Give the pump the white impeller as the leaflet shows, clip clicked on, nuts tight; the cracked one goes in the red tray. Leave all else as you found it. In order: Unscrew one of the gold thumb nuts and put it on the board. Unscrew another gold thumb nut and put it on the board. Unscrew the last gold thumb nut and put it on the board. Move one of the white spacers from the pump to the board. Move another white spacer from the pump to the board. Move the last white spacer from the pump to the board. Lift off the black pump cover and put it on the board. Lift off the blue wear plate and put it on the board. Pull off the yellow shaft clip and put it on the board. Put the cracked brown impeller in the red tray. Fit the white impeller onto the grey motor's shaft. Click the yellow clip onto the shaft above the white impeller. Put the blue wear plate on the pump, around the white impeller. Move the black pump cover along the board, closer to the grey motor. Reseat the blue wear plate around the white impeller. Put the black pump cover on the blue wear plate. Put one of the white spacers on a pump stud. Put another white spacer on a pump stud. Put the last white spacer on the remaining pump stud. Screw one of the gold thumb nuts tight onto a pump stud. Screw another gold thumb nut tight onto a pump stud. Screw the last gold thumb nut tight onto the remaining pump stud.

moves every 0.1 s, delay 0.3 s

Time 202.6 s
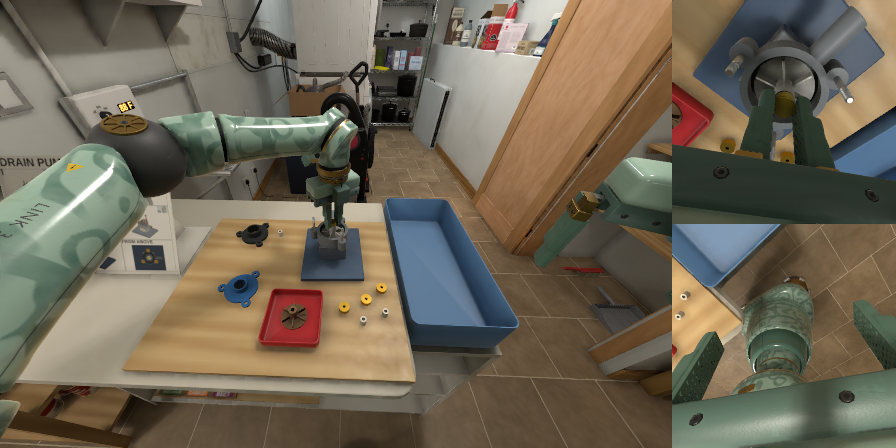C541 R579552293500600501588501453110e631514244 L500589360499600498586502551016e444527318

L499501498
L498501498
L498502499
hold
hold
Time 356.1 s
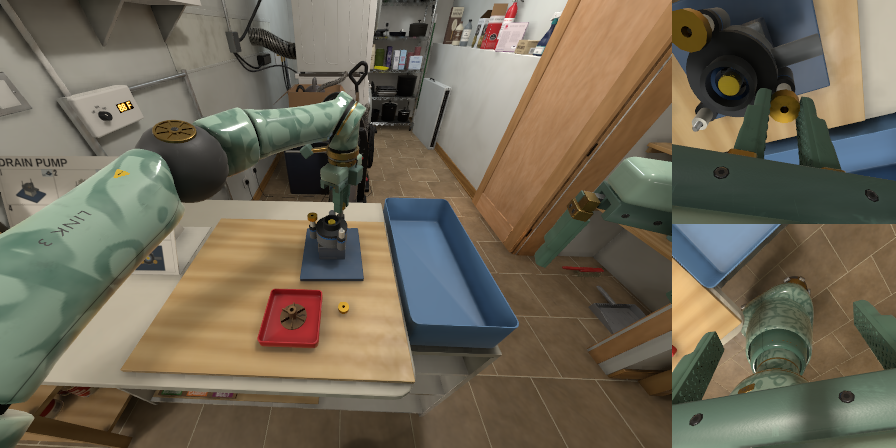C541 R579552293500600501588501453110e631514244 L505585370501600500560500580022e457528316

L500499502500561501500
L500499502500561501500
L501499502500561500500
L501499502501561500500
L501499502501561500500
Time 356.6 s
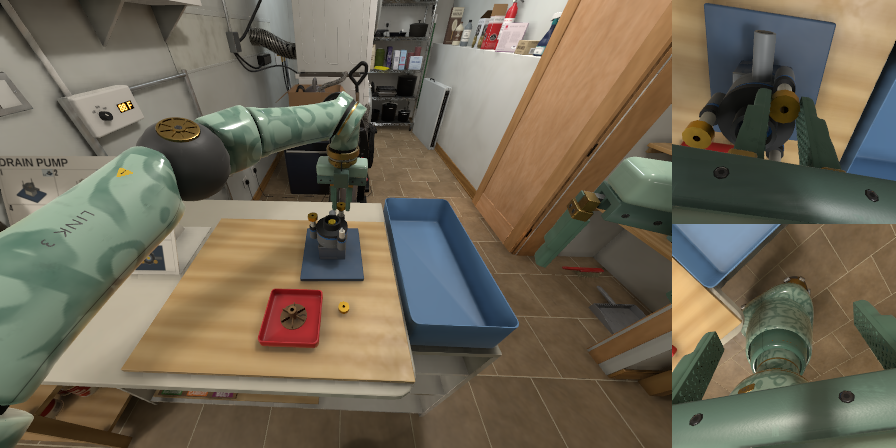C541 R579552293500600501588501453110e631514244 L505585370500600499595500469022e458527316

L501499501500561501500
L501499501500561501500
L502499501500561501500
L502499501500561500500
L502499500499561500500
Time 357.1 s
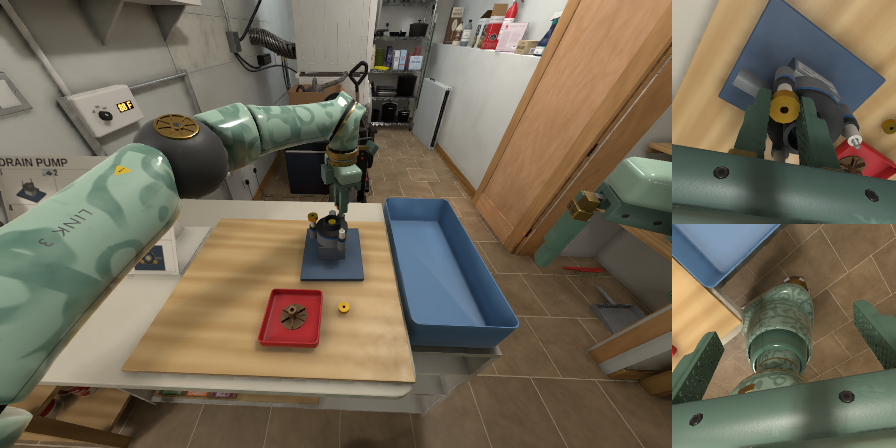C541 R579552293500600500588501453110e631514244 L505585370500600500514500401022e458526316

L502499500499561501500
L501499500500556501500
L501499500500546500500
L501499500500530500500
L501499500500514500500
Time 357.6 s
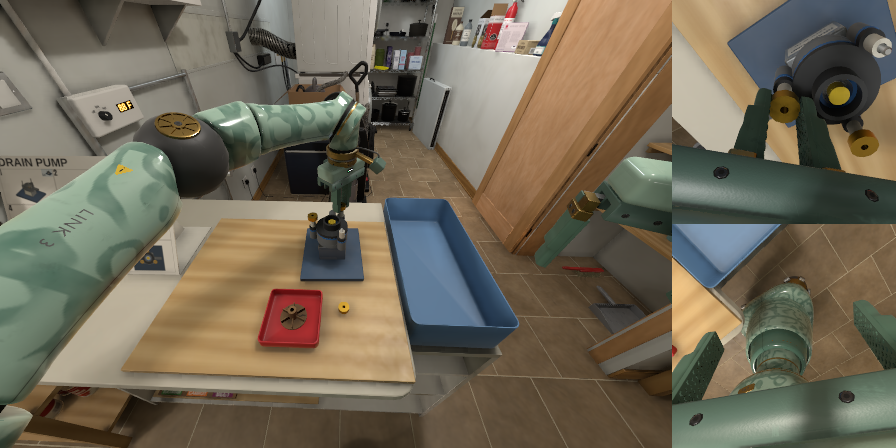C541 R579552293500600500588501453110e631514244 L505585370500600500417500444022e458525315

hold
hold
L500500500500500500500
hold
hold
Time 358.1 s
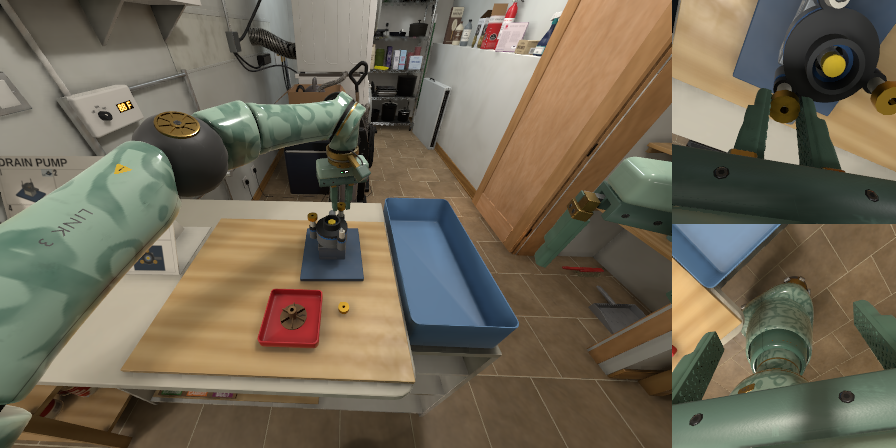C541 R579552293500600501588501453110e631514244 L505585370500600500402500479022e458525316

hold
L500500500500500500500
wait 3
L500500500500500500510
L500500500500500500509
hold
hold
L500499499500499500500
L500499499500488500500
L500498499500473500500
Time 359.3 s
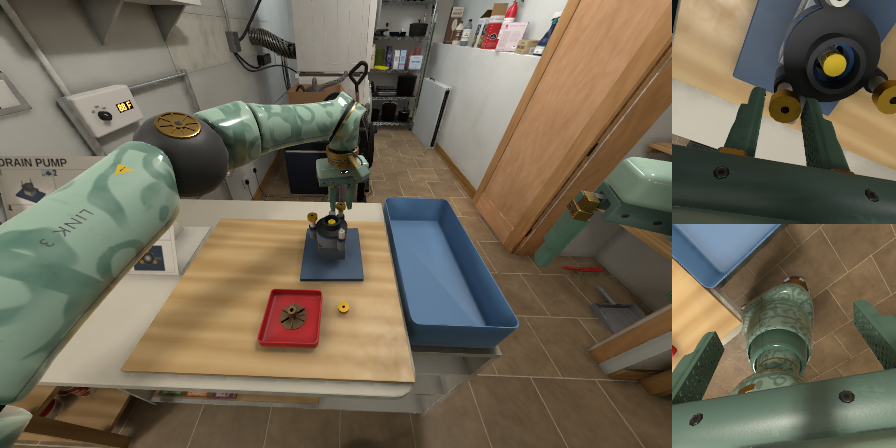C541 R579552293500600500588501453110e631514244 L505585370500600500402500479031e458526315

L500498499500457500500
L500499499501446499500
L500500499501441499500
L500500499501439499500
L500499499501439499500
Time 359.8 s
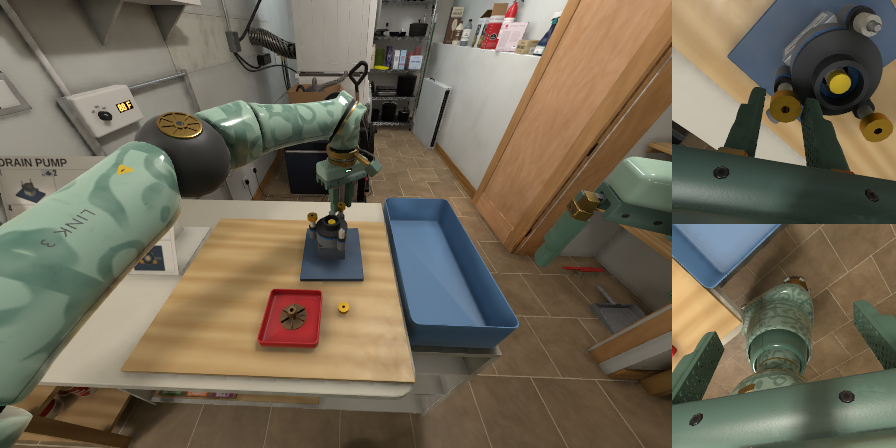C541 R579552293500600500588501453110e631514244 L505585370500600500423499437031e458526315

L500499500501439499500
L500499500500439499500
L500500499500439499500
L500500499501439499500
L500500499501439499500
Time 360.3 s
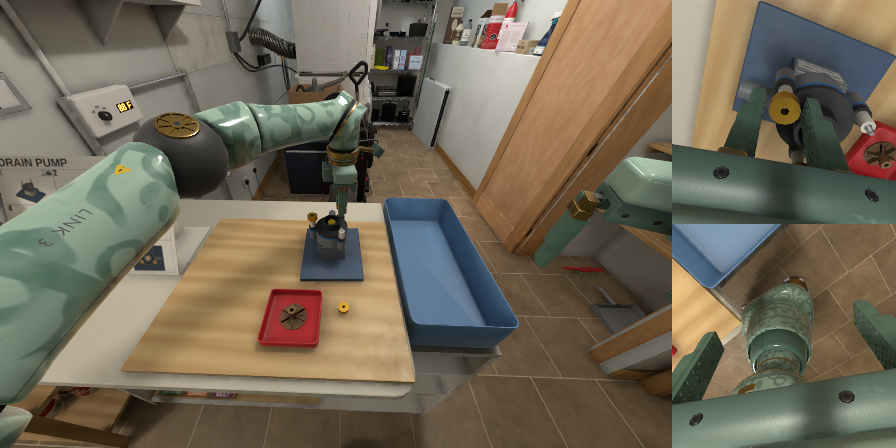C541 R579552293500600500588501453110e631514244 L505585370500600500534500406031e458526316

L499499500501439499500
L499499500500439500500
L500499499500439500500
L501500499501439499500
L500500499501440499500
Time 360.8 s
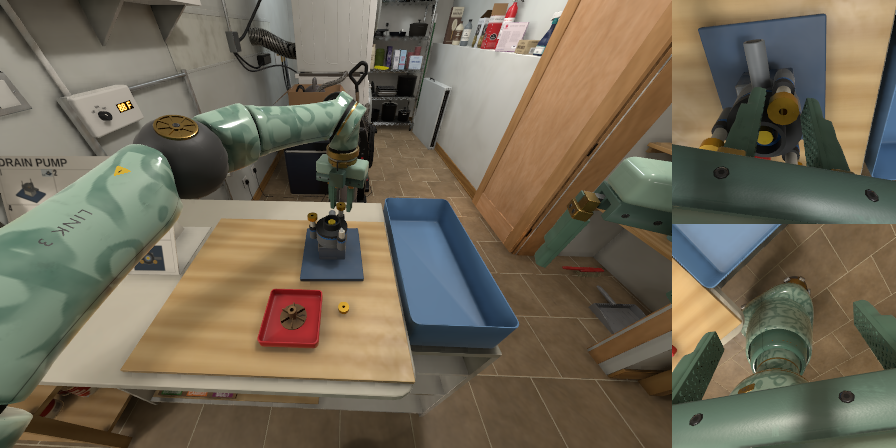C541 R579552293500600500588501453110e631514244 L505585370500600500598500479031e457526316

L499499500501439499500
L499499500500439499500
L500499499500439499500
L500500499501439500500
L500500499501439500500
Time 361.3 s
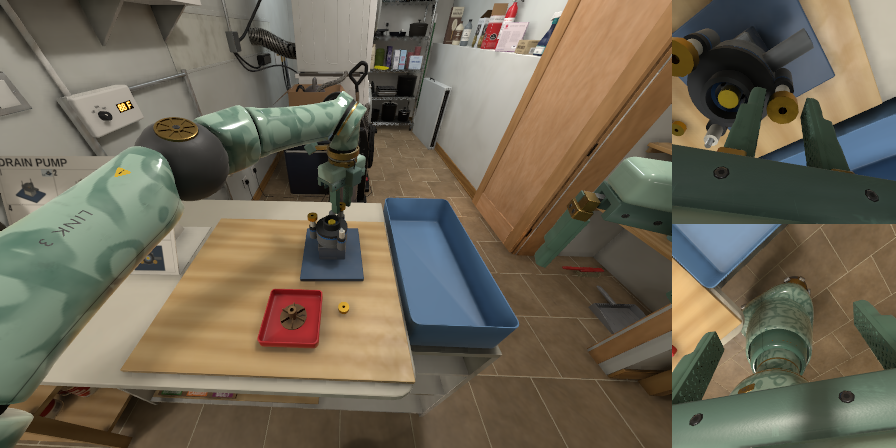C541 R579552293500600500588501453110e631514244 L505585370500600500552500585031e457527316

L500500499500439499500
L499499500500440499500
L499499500500446499500
L500499499501455499487
L500500499501472500500
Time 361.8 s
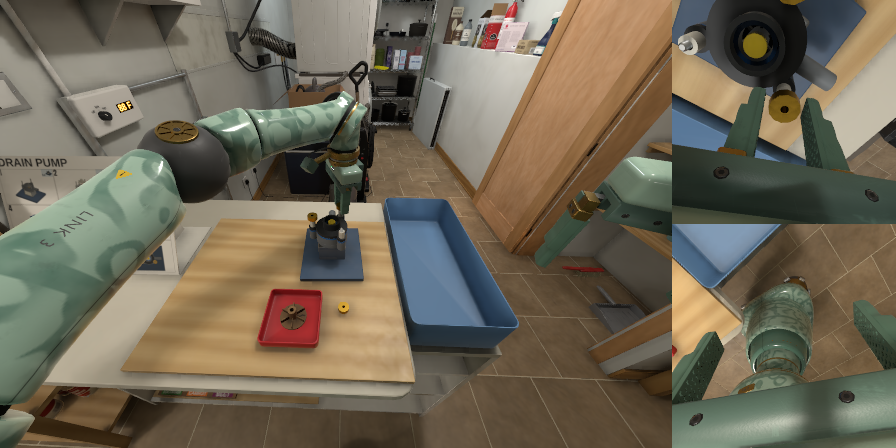C541 R579552293500600500588501453110e631514244 L505585370500600500456500590031e457528316

L500500499500489500500
L500500499500498500500
hold
L500500499500511500495
L500500499500527500500
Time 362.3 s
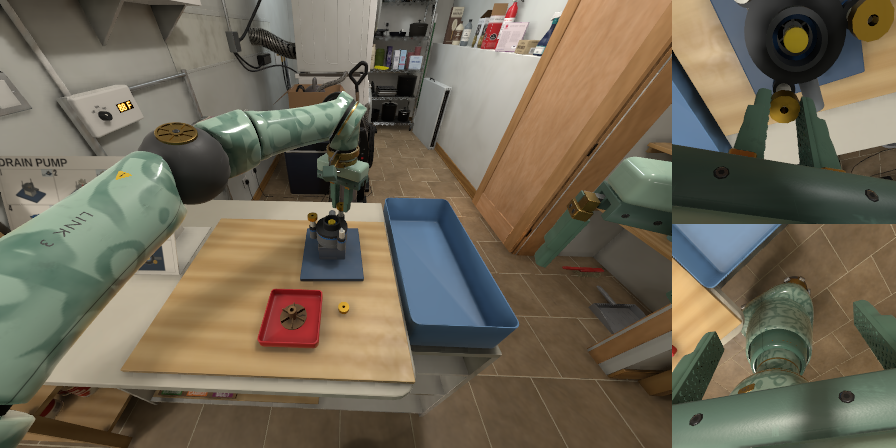C541 R579552293500600500588501453110e631514244 L505585370500600500415500553022e457529316

L500500499500542501500
L500500499499553501500
L500500500499559501500
L500500500500561501500
L500500500500561501500
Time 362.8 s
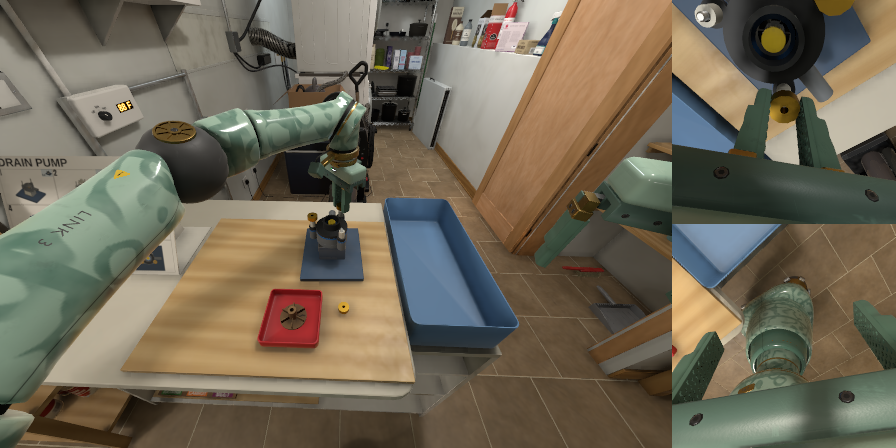C541 R579552293500600500588501453110e631514244 L505585370500600500447500585022e457528316

L500500500500561501500
L500499500500561501500
L500499500500561501500
L500499500500561501500
L500499501500561501500
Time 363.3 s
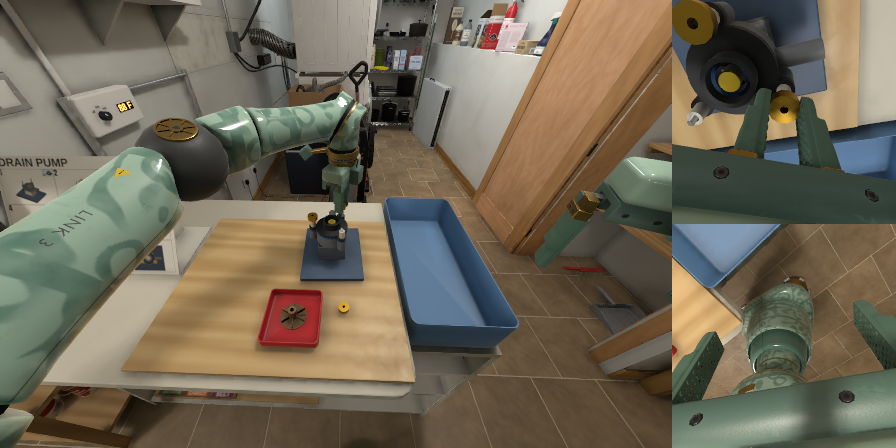C541 R579552293500600501588501453110e631514244 L505585370500600500553500585022e457527316

L500499501500561501500
L500499501500561501500
L500499501500561501500
L501499501500561501500
L501499501501561501500
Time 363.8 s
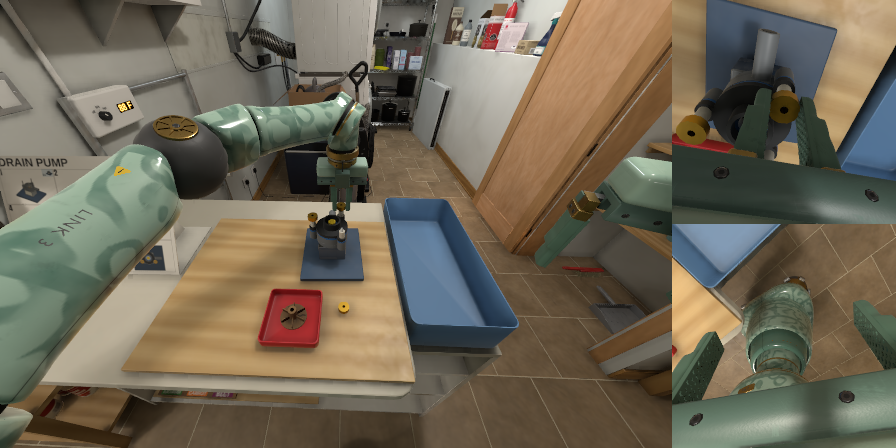C541 R579552293500600501588501453110e631514244 L505585370501600499599499489022e457527316

L501499501501561501500
L501499501500561501500
L501499500500561501500
L501499500500561501500
L501499500500562501500
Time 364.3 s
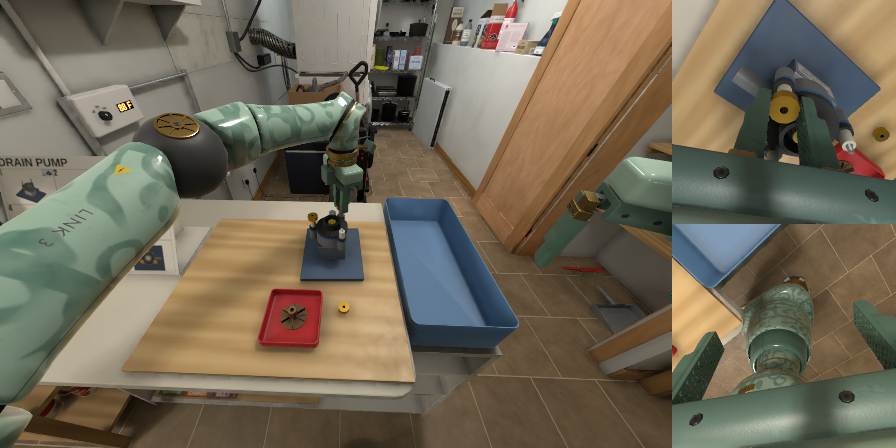C541 R579552293500600501588501453110e631514244 L505585370500600499533499406022e458526316

L501499500500562501500
L501499500499561501500
L501499500499554501500
L501499500500544501500
L501499500500528500500
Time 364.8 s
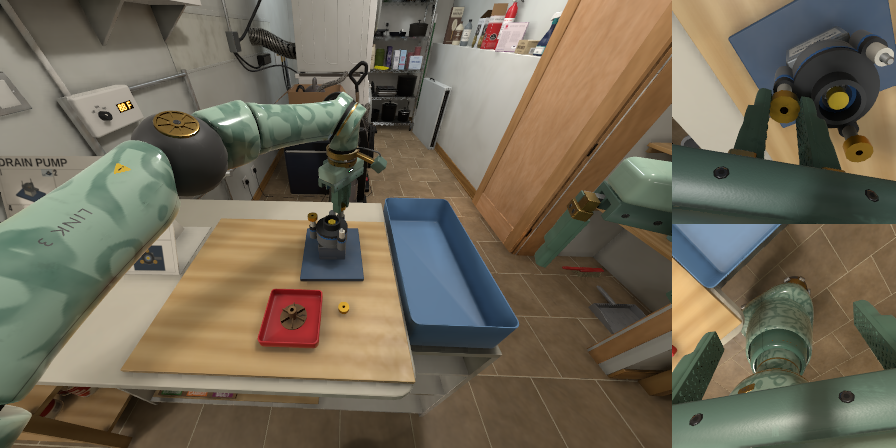C541 R579552293500600500588501453110e631514244 L505585370500600500429500430022e458525315

L501499499500512500500
hold
hold
L501499499500500500510
L501499499500500500509
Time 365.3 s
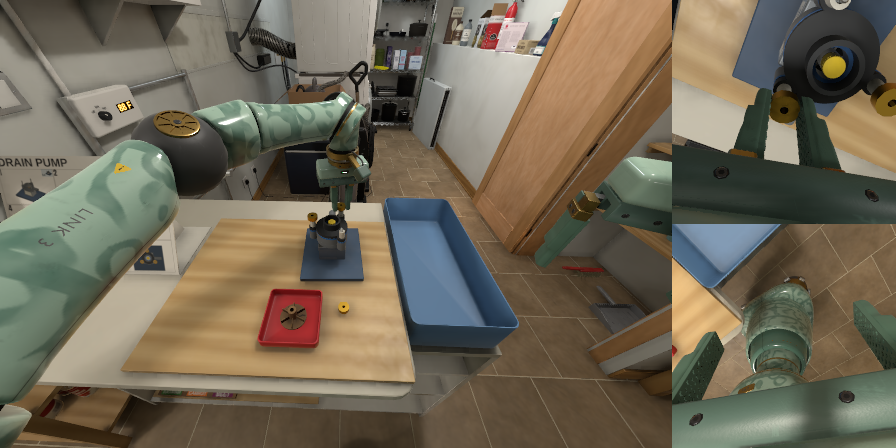C541 R579552293500600500588501453110e631514244 L505585370500600500403500477022e458525315

hold
L499500500500489500500
L499499500500473500500
L500499500500458500500
L500499499501447499500
